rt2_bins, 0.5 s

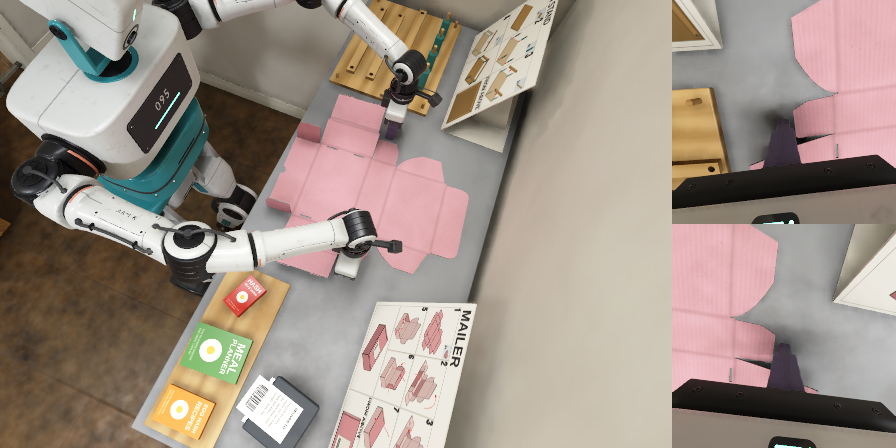R 608 -103 12, 0 1 -100, 4 -100 -1, 0. L 593 316 12, 1 -2 -100, 4 -100 2, 0. Base. Camera 629 -389 959, -9 37 -92, 94 34 5

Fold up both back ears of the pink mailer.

0 127 137 138 135 128 128 252 129 119 137 122 128 128 255 128 128 128
